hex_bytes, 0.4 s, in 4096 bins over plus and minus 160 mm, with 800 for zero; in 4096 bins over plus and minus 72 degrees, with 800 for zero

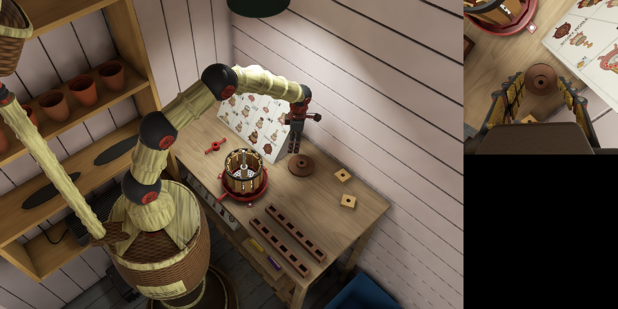R 201 1271 1034, -2 100 0, 7 1 100, 66. Base. Camera 1442, -4 79 61, 100 5 0

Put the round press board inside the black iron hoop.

5E3806BC67FD7FD80E809800800800
